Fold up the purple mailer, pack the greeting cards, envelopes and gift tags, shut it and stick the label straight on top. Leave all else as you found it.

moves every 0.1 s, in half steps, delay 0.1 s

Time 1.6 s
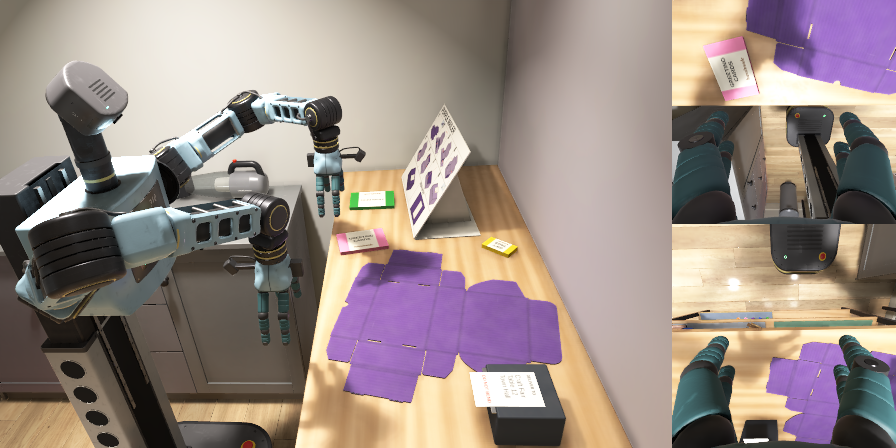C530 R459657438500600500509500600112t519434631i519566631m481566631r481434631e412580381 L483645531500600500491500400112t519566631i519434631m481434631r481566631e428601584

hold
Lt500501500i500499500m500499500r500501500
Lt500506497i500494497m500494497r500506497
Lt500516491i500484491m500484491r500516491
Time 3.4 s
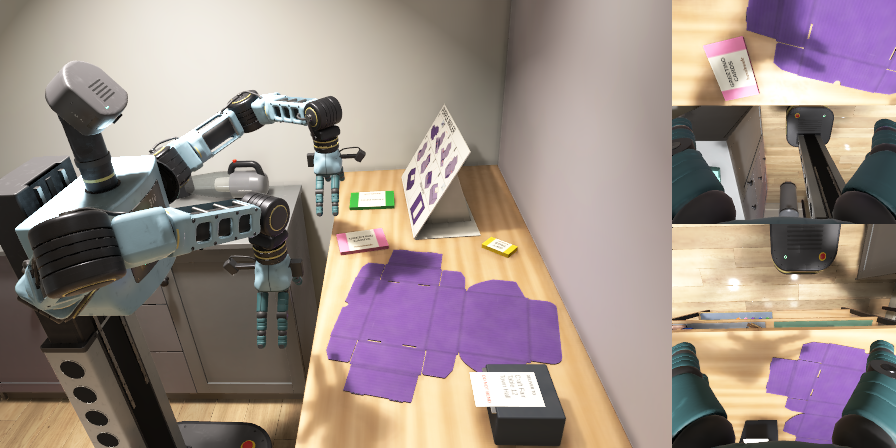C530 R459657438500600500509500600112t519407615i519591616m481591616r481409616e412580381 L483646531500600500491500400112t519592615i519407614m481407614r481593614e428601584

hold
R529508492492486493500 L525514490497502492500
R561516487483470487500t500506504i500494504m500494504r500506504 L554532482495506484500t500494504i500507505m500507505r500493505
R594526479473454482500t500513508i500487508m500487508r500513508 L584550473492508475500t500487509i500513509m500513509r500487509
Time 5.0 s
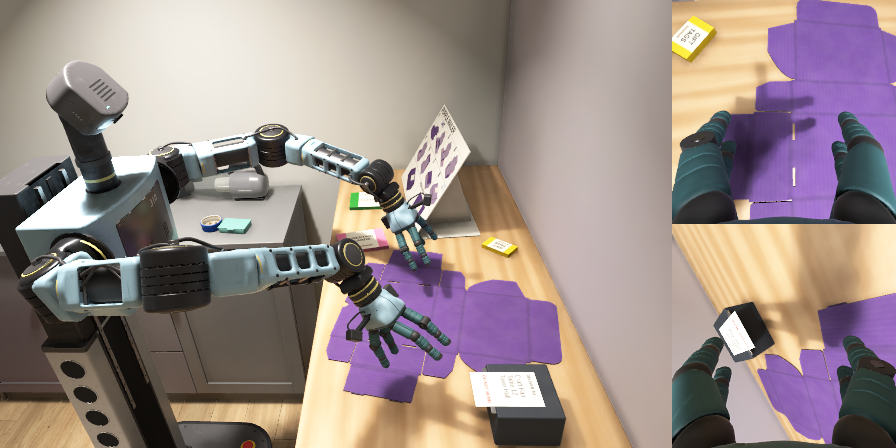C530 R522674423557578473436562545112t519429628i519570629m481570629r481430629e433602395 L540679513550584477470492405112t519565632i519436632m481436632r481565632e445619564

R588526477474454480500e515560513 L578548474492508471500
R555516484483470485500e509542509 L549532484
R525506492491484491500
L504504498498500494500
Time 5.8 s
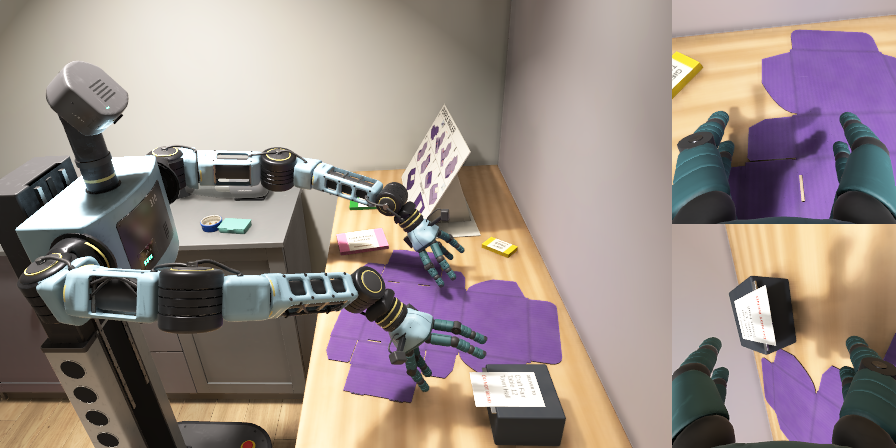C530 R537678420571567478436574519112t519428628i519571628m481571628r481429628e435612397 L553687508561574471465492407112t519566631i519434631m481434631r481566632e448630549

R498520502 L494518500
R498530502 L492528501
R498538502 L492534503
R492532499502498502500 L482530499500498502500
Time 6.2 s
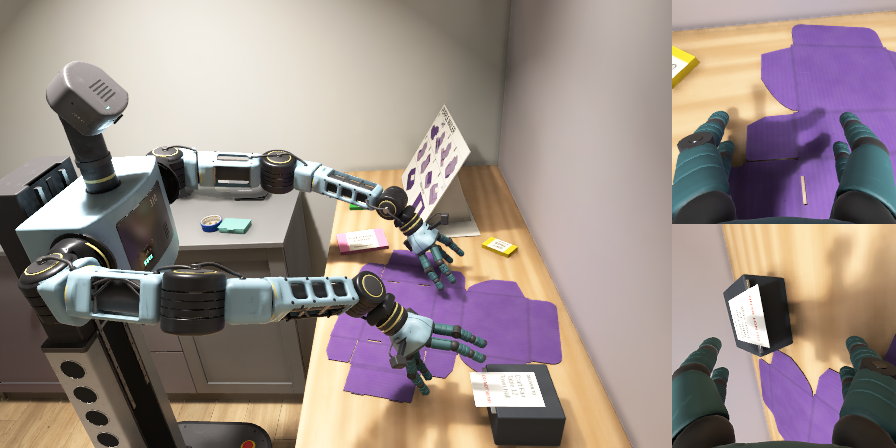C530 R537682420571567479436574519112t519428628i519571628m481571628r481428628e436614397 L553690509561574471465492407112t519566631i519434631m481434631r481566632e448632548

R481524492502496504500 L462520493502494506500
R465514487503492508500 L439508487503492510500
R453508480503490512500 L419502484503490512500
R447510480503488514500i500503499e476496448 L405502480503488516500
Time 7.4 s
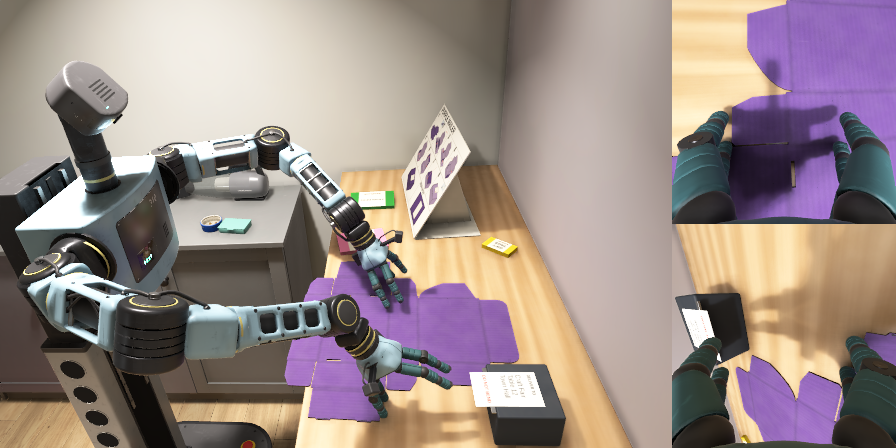C530 R517688413558581493420559510112t519428628i519572628m481571628r481428628e426612380 L516694500546587484483491402112t519566631i519434631m481432630r481566632e444622565

R457508485501490512500m500505498 L427502480501490514500m500505502e500488502
R471500490 L451494486501494510500
R484488495 L477484492m500506502
R482474503500498504500 L483478493499498508500
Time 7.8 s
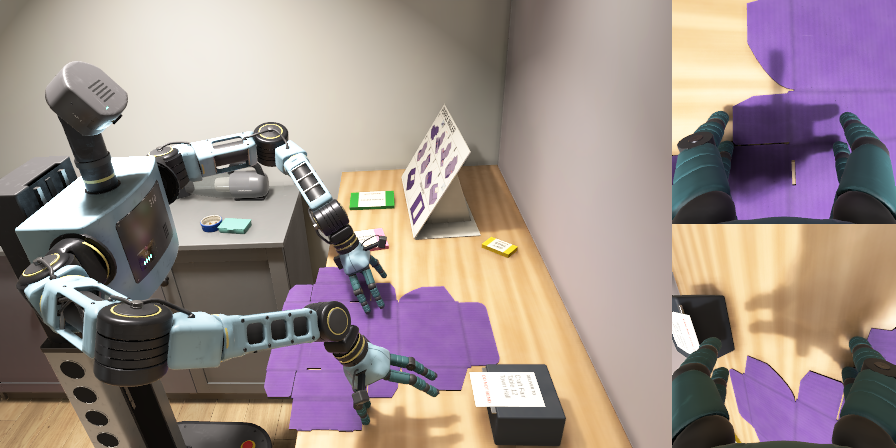C530 R511688410553585496416553506112t519428628i519575626m481574627r481428628e422611375 L505694497541590487488491401112t519566631i519434631m481434631r481566632e444620566

R465462515500500506500i500498501m500499500 L473482490503498514500m500503501
R439464531501500510500i500496502m500497501 L462490473506498523500m500498499
R416480550501500512500 L456498448510498529500m500497499
R403496565501500514500m500498501e492478497 L456500424511498533500m500497499
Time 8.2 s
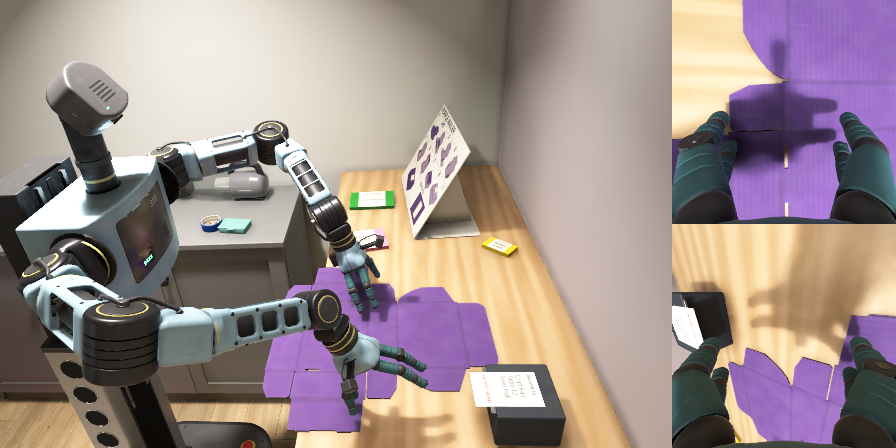C530 R505683413550586496414550506112t519428628i519574627m481574627r481428628e420609373 L500691494533594489490492401112t519566631i519434631m481437632r481566632e444618565

R394508572501500516500 L455502410513498537500
R392510578501500518500 L457504408511498539500
R387512579501500518500 L459506414511498537500
R387510581503500518500 L465514431508500531500m500499500
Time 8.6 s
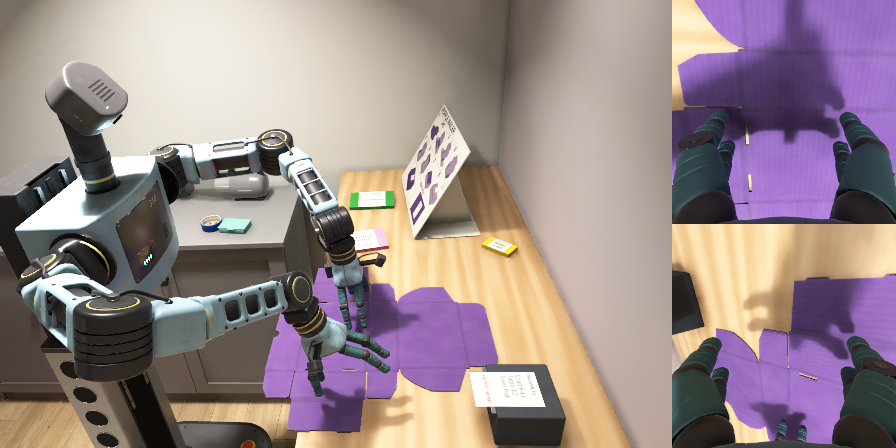C530 R488684425543590497410543506112t519428628i519572627m481573627r481428628e419606372 L493692481513599496493497400112t519566631i519434631m481435631r481566632e449619550

R385512583503500518500e520490526 L475524456505500518500
R387512583502500520500 L486534477
R387512583500500520500 L493538491
R387512583500498520500 L498532500
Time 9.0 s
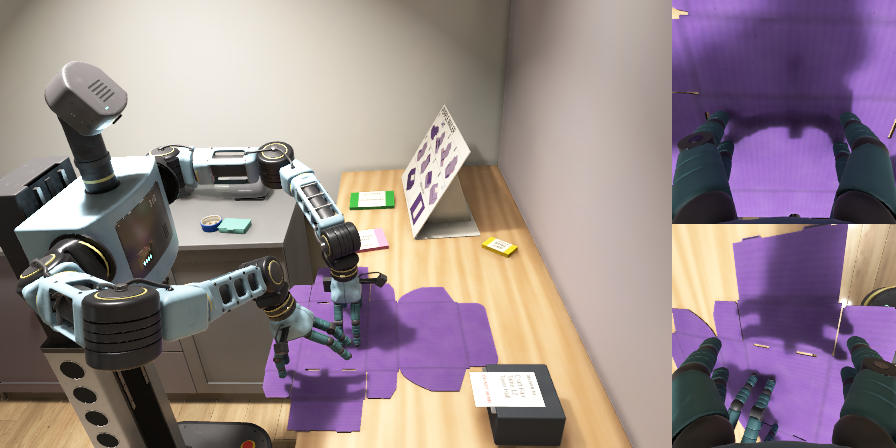C530 R470686438534594498406534507112t519428628i519572628m481572628r481428628e421604375 L489696473501600500493500400112t519566631i519434631m481434631r481566632e450623538

R387512583501498518500 L498524502m500501500
R389514581501500518500
R389514581503500518500e539504561 Lm500502501
R389516580502500520500e539506567 Lm500503501
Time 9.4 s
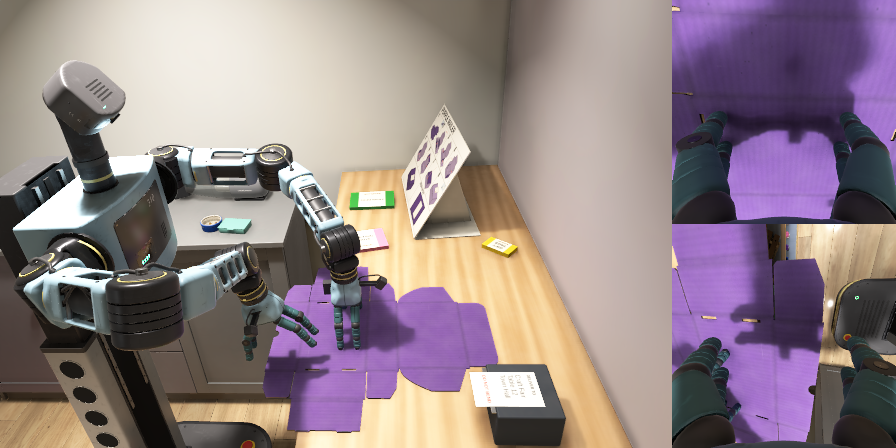C530 R451688452525597498403525507112t519428628i519572628m481572628r481428628e427604382 L489697473502600499493499400112t519566631i519433630m481432630r481566631e450624536

R391514580502500520500 Li500502501
R394514578502500520500
R398516576503500518500 Lt500500501m500504502
R415530563501500514500
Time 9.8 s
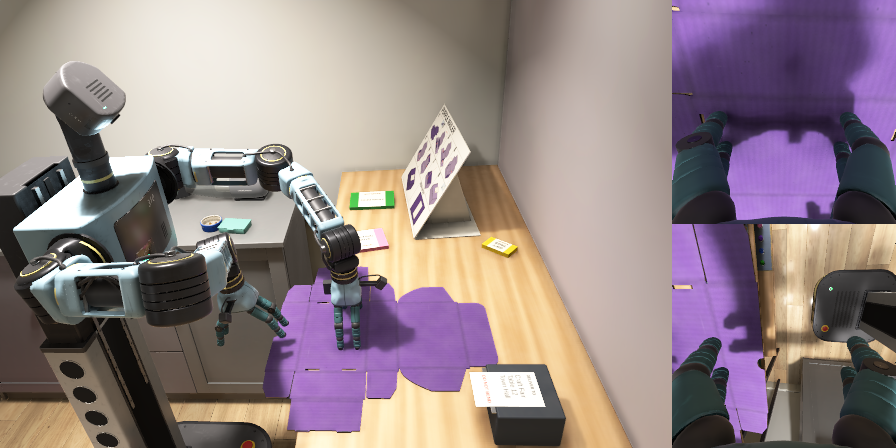C530 R433691465515599499401515507112t519428628i519572628m481572628r481428628e433606394 L489697473502600499493499400112t519566631i519433630m481432630r481566631e450624536

R438552545501498510500 Li500503502
R464570525 Lm500505502
R483578511502500504500
R494566504 Lt500499500
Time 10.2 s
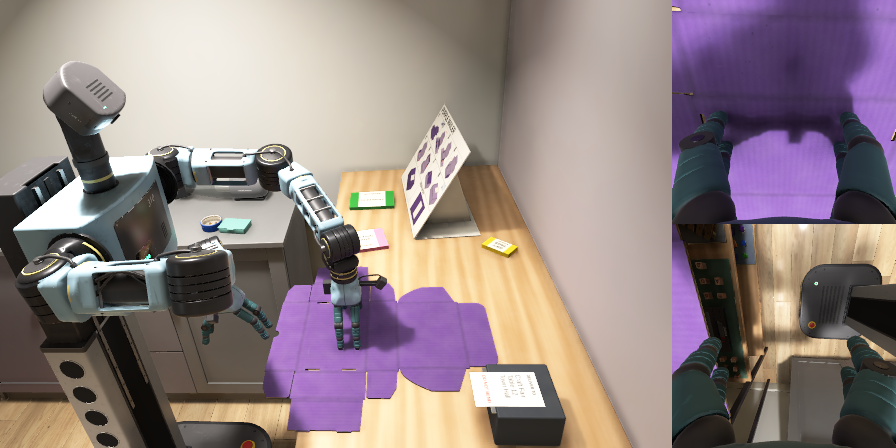C530 R423699472510600499401510507112t519428628i519572628m481572628r481428628e438612405 L489697473502600499493500400112t519567632i519433631m481433630r481566631e450624536

R498542502 Li500503501m500505502r500499500
hold
Lt500499500
L498522502500500500500i500504501m500506503
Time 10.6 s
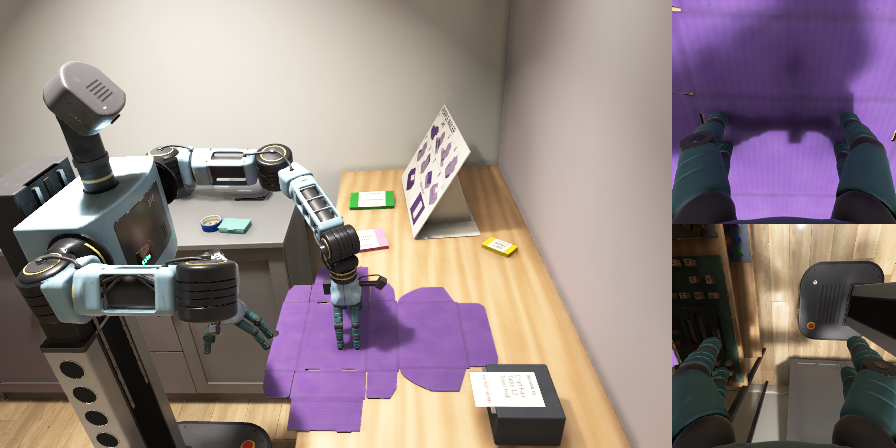C530 R422706472509600499401509507112t519428628i519572628m481572628r481428628e439617408 L489697473502600500493500400112t519566631i519433631m481433630r481566631e450624536

Lt500499500
hold
Lm500507502
R502500498
Re500492502
Lm500507503
R502500500 Lt500498501
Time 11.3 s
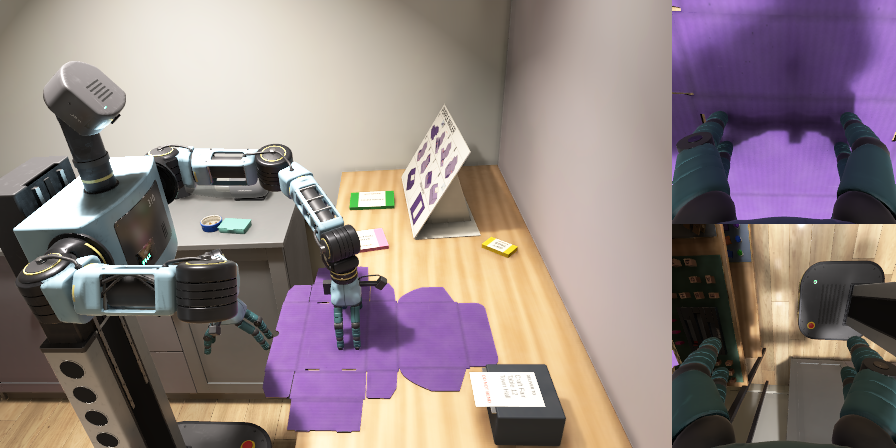C530 R422706472509600499401509507112t519428628i519572628m481572628r481428628e439617408 L489697473502600500493500400112t519567631i519434631m481433630r481567630e450624536

Li500504502m500508503
Lr500498501
Lm500508503
R502500500
R514502499500500498500 Lm500508503r500498502
R526502498500500496500
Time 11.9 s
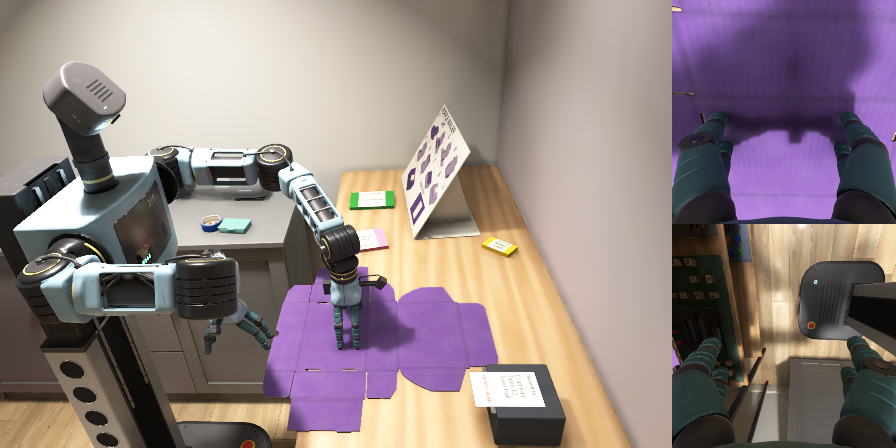C530 R423706472509600499401509507112t519428628i519572628m481572628r481428628e439616408 L489697473502600500493500400112t519567631i519434631m481433631r481567630e450624536

R534496499500502494500 Lt500497501
R532486499 Lm500509503
R526474498500500496500
R520464498 Li500505502
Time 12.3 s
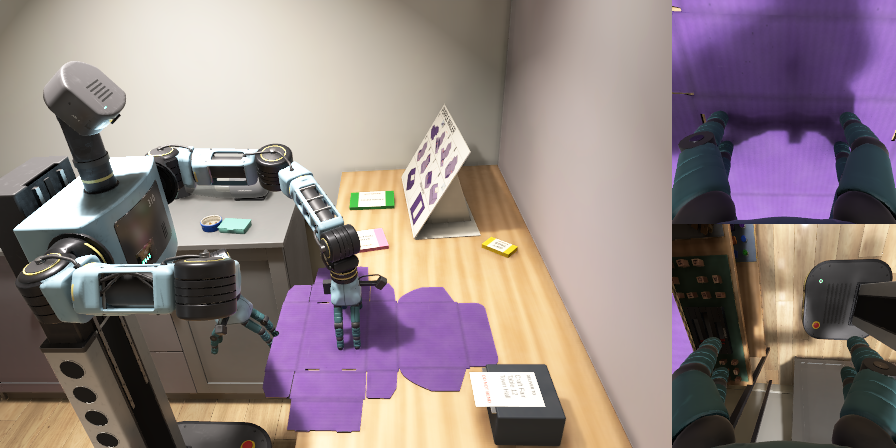C530 R427706472511599499401511508112t519429628i519572628m481572628r481429628e439616407 L489697473502600500493500400112t519566631i519434631m481433631r481567631e450624536

R520458498t500496498r500496498 Lr500497501
R520456498500500502500t500493497r500494497
R524456498500500504500t500492496r500492496
R530454498500500506500t500491496m500499500r500491496 Lm500509504r500497501
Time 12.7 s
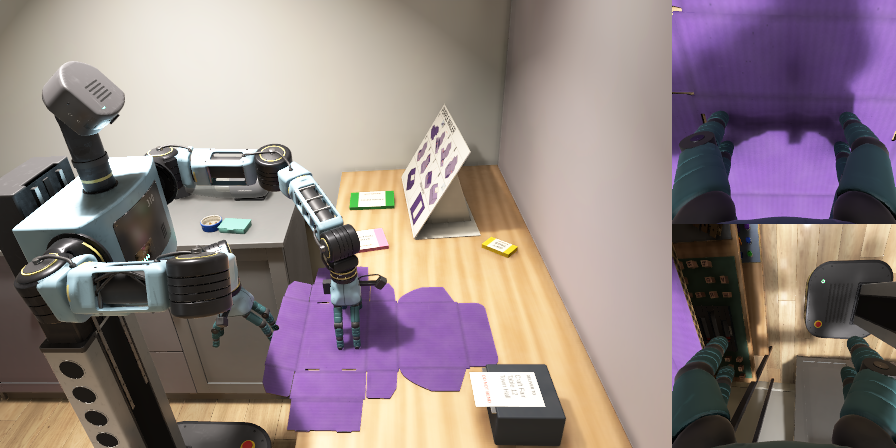C530 R429699472512599499401512508112t519434630i519572628m481572628r481434630e438612405 L489697473502600500493500400112t519566631i519434631m481434631r481567631e450624536

R543452495505500508500t500491496r500491496 Li500504501
R555450494509500513500t500493497i500498501m500498501r500493497 Lt499498501
R565454491519500516500t500496498r500498499
R573460490525498516500t500507503i500488505m500488505r500512505 Lr500496500
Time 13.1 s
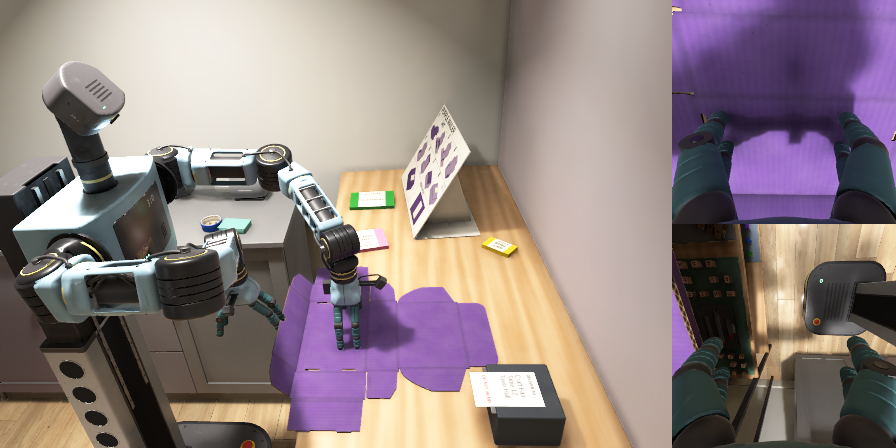C530 R434691472508600501401508508112t519429628i519572628m481571628r481429628e436609400 L489697473502600500493500400112t519566631i519434631m481433631r481567631e450624536

R577470486533498517500t500518506i500472507m500473507r500529508 Lr500496501
R579480486535498517500t500528506i500456506m500456506r500545506 Lt500498501m500510503
R575496486537498515500t500496500i500504500m500504500r500496499
R569508487535498511500t500485497e478536454
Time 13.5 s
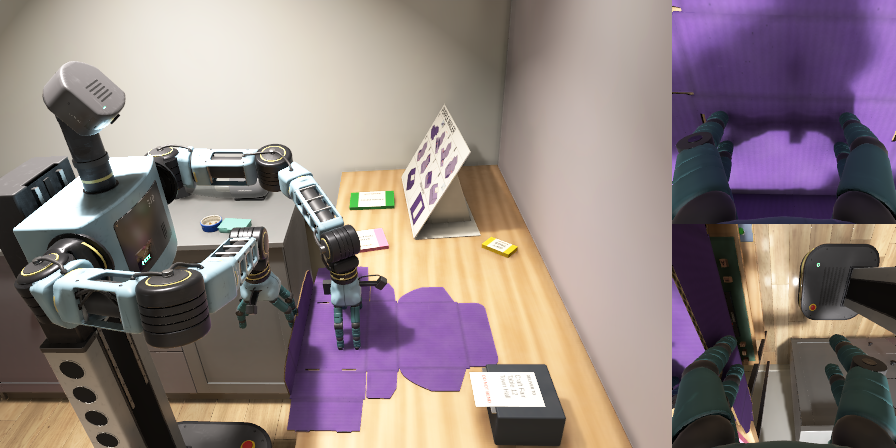C530 R445686470499599517400497507086t518447634i519549635m481549635r481452635e432611389 L489697473502600500493500400112t518566631i519434631m481433631r481566630e450624536

R549512490526498506500t500477494i500525495m500525495r500474495
Rt500480493i500512496m500512496
Rt500481492 Lm500511503
R502500500500500500500t500482492 L502502500r500496502
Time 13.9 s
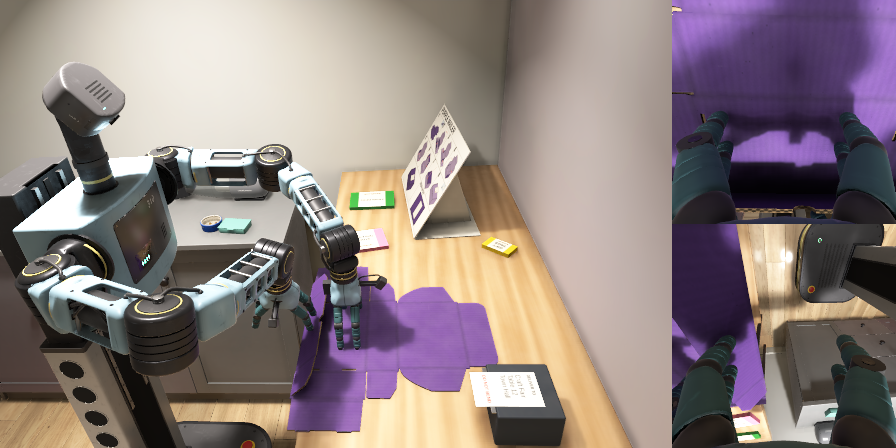C530 R453686469493595532401491505108t518441634i519565632m481564632r481436632e429616383 L489697473502600500493500400112t518566631i519434631m481433631r481566631e450624536

Rt500481492 Li500504502
Rt501482492 Li500504502
Lt500499500
hold
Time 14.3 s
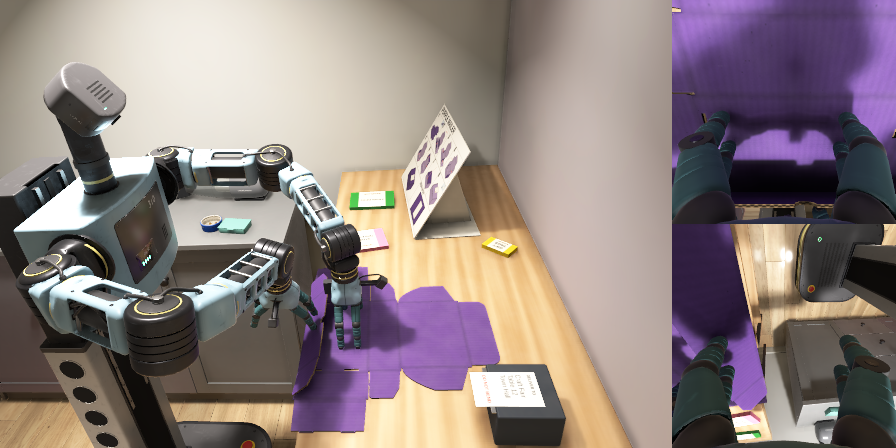C530 R453686469493595531401491506112t519432631i519566631m481566631r481434631e429616383 L490697473502600500493500400112t518565632i519435632m481436632r481565631e450624536

Lm500506502
R506506500t500491495 L498514504i500502501m500505502r500498501
R508508499502498498500t500492495 L498524506t500501500i500501501m500504502
R510510499t500493496 L498528506i500501500m500503502
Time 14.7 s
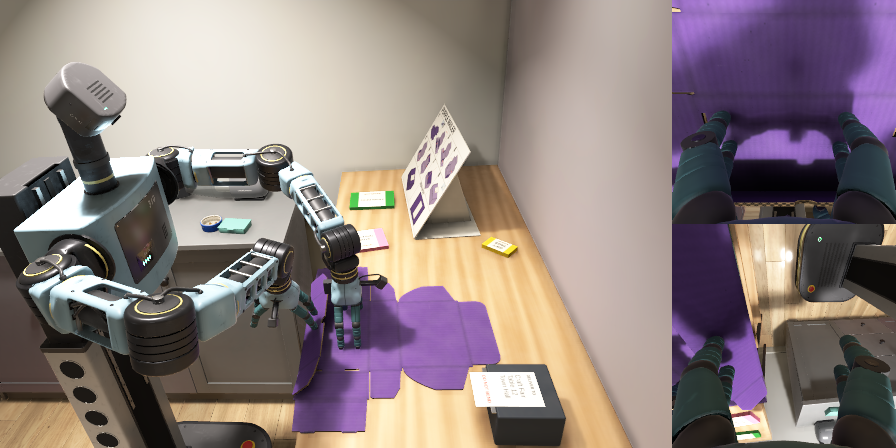C530 R453686469493595532401491505112t519430630i519566631m481566631r481434631e429616383 L490697473502600500493500400112t518565631i519436632m481437632r481565631e450624536

Li500501500r500498501
R508508501t500493496 Lm500502502
Rt500493497 Li500501500m500502501r500498501
Rt500494497 Li500499500m500501501
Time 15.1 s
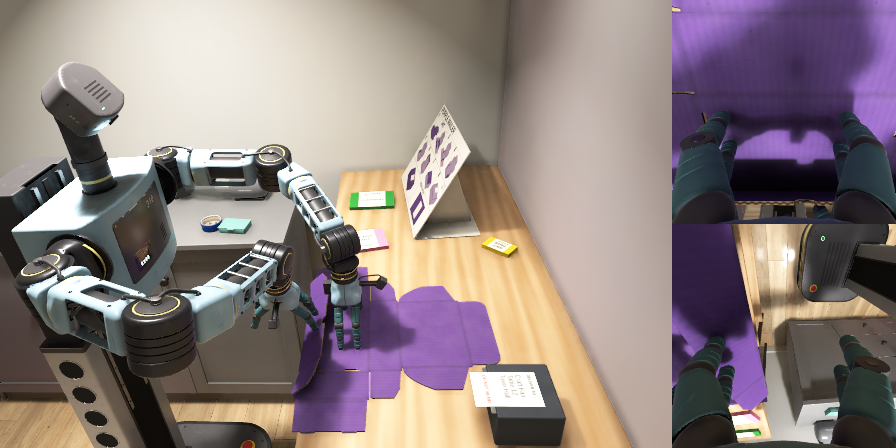C530 R453686469495595532400493505112t519432630i519566631m481566631r481434631e429616383 L490697473502600501493501400112t519566631i519436632m481437633r481566631e450624535

Lm500501500
Rt500494497
R507492491500496504500t500494497 Lm500500499
R506468472500490502500t500495498
R496452446498474500500 Lt501501499i500500499m500499500r500499500
R476448424494452494500 Li500499499
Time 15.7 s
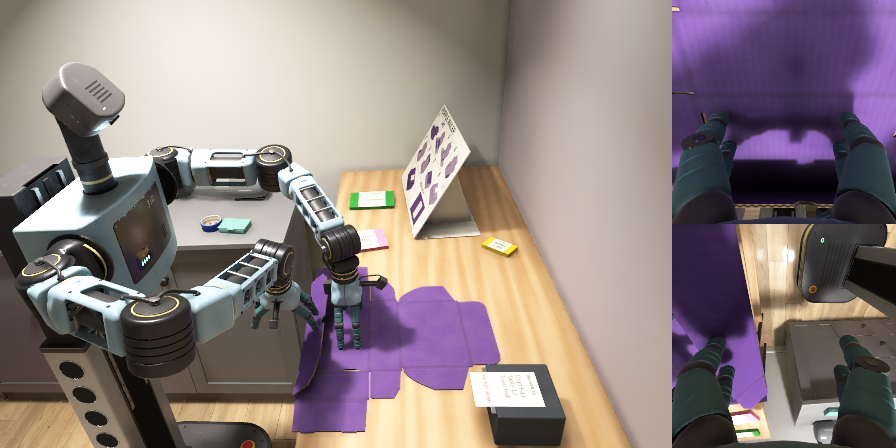C530 R454685467494595532400493503112t518431630i519566631m481566631r481434631e428615382 L490697473502600500493500400112t519566631i519435632m481437631r481566631e450624536

R463456409491434491500t501499499 Lm500498500
R459468404487422489500t501501501 Lt500501500m500498500
R467478407485416487500t500505502 L497526508m500498500
R477488412485414487500t500505503 Lm500497500
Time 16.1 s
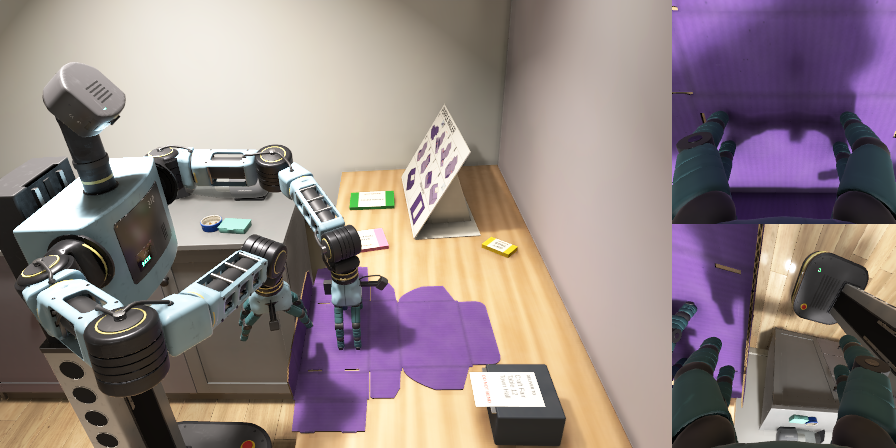C530 R449677453490596526404497473112t519428628i519566631m481566631r481434631e421613372 L490697472501600500493500400112t519566631i519434631m481436632r481565631e450624536

R487494415485414487500
R493496415485414487500t500502501e464494471 Lm500497499
R495498415485414487500e462494471 Lr500500501
R495500415485412487500t500501500e458494471 Lt499500500
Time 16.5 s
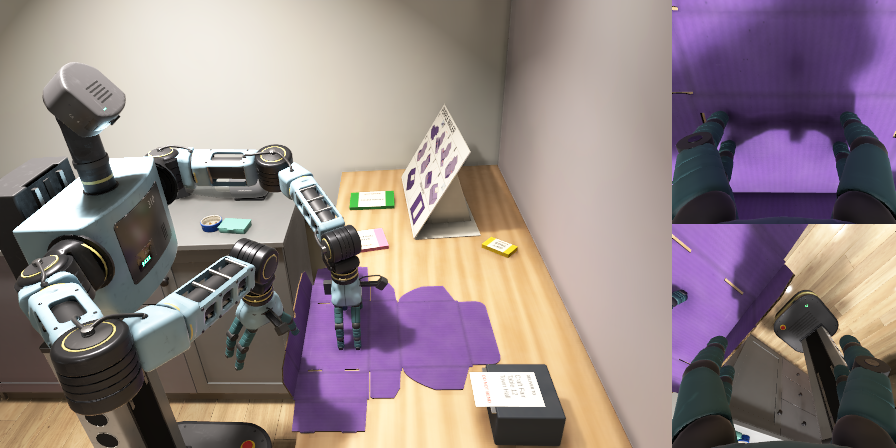C530 R446676438489599513427501431112t519433631i519566631m481566631r481434631e414612366 L490697472501600500493501400112t519566631i519434631m481435632r481565631e450624536

R495502417485414485500 Lm500496499
R492504419485414485500
R492520427487426487500 Lm500496498
R491546435489442491500
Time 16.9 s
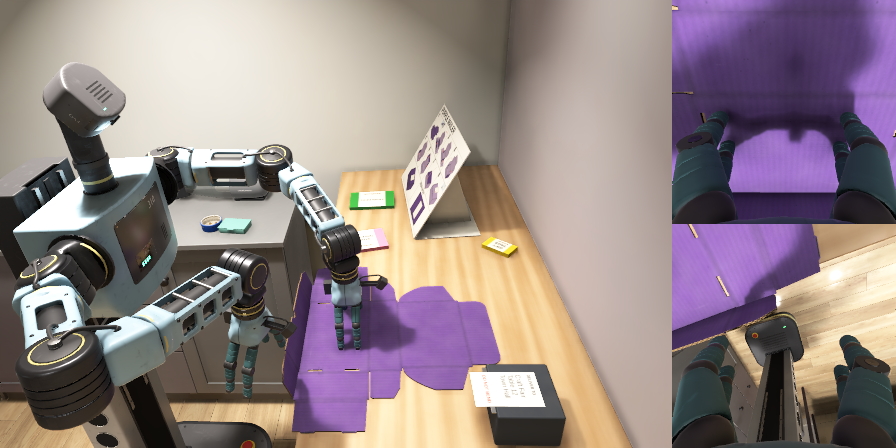C530 R445676424495600501469499405112t519434631i519566631m481566631r481434631e406612361 L490697472501600500493500400112t519566631i519434631m481435632r481565632e450624536

R494570451492464495500 Lm500496498r500501500
R503582466494482498500 Li500500501
R524576480
R551558488 Lt500499500r500500499
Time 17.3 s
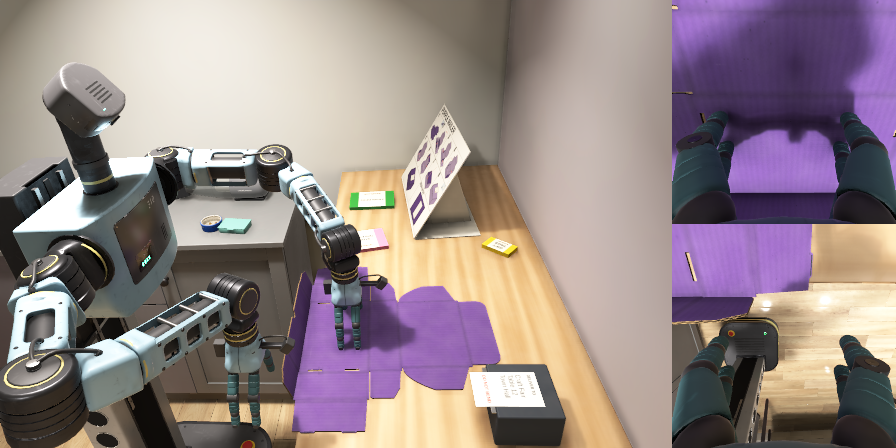C530 R444685414499600496494495400112t519434631i519566631m481566631r481434631e400616357 L490697473501600500494500400112t518567631i519434631m481434631r481566632e450624536

R575538496
R588522503500500498500e557498535
R593512517 Li500501500
R590506533
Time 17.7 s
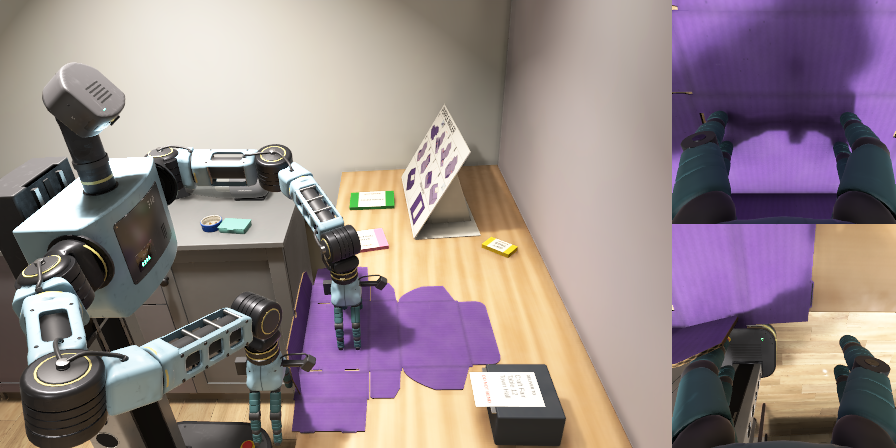C530 R454693413499600495495495400112t519434631i519566631m481566631r481434631e407618361 L490697472502600500493500400112t519566631i519433631m481433631r481566631e450624536

R580502550
R569500568 Lm500498500
R554500579 Lt500499501i500502500m500499500
R539500587t500499499 Lr500501501
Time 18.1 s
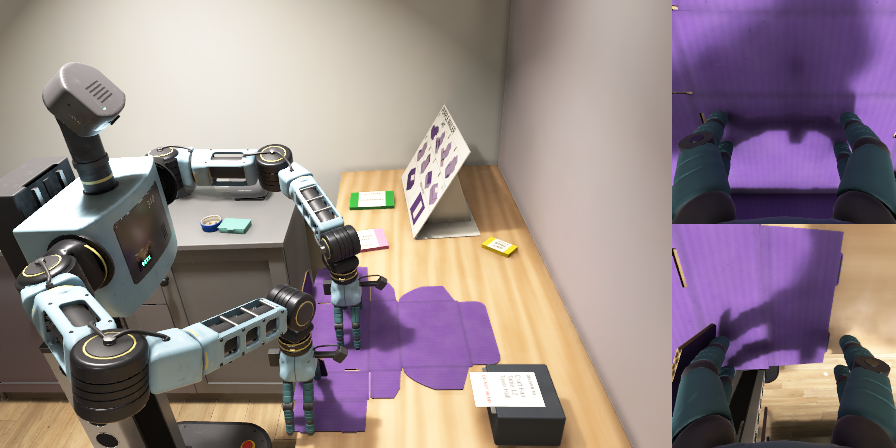C530 R468694419499600495495495400112t518435632i519566631m481566631r481434631e418618369 L490697472502600500493500400112t519566631i519433631m481433631r481566630e450624536

R515500583
R488500573
R476500552r500495498 Lt499498501
Li500501501
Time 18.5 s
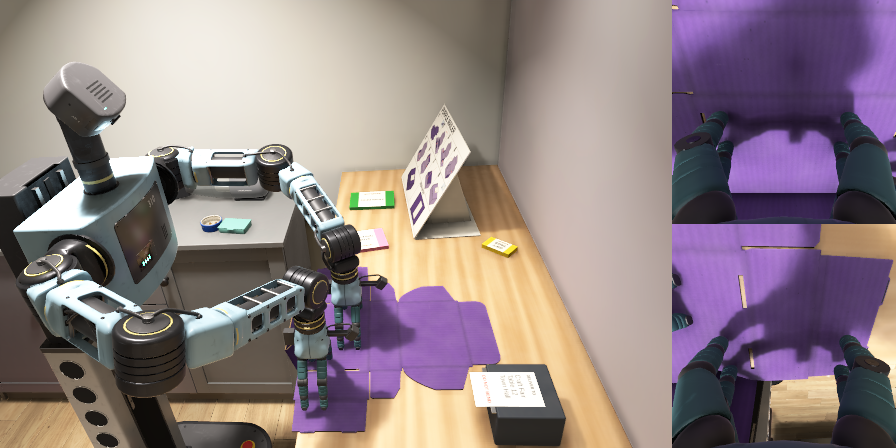C530 R472694432499600495495495400112t518434631i519566631m481566631r481437632e426619378 L490697473502600500494500400112t519567631i519434630m481434631r481566631e450624536

R489500511r500496498
Lt500497501m500499500
R500500502
hold
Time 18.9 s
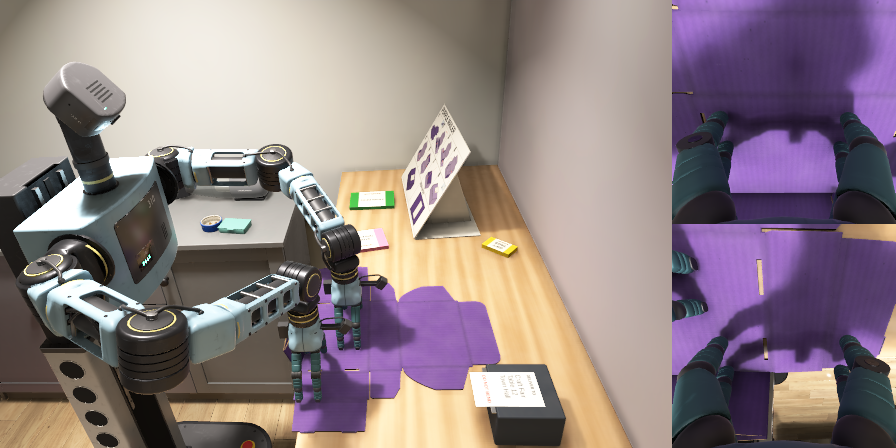C530 R469694436500600495495495400112t518434631i519566631m481566631r481433631e426619379 L490697473502600500494500400112t518566631i519434631m481433631r481566632e450624536

hold
Li500502501r500500499
Lm500500499
R500502504
Rr500501500
Lm500501500
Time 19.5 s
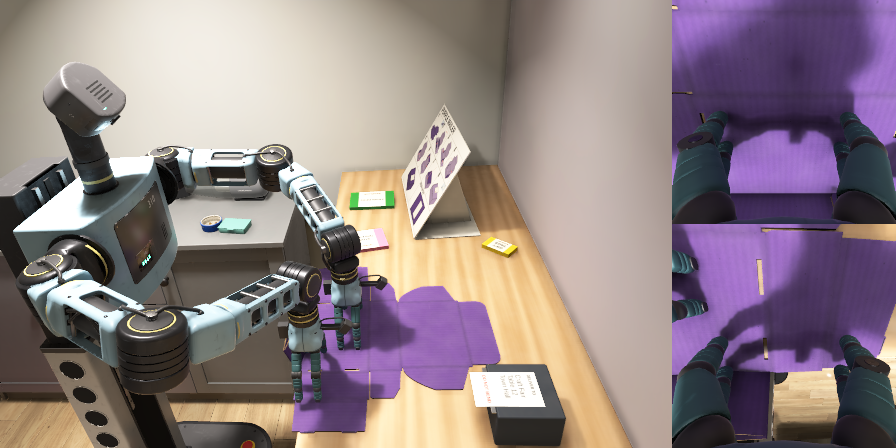C530 R469694436500600495495495400112t518434631i519566631m481566631r481432630e427619379 L490697473502600500493500400112t519566631i519433631m481433630r481566631e450624536

Rr500501501 Lm500501501
Li500503502r500500501
hold
R504494498 Lt500497501
R515470487498500498500 Lm500501501
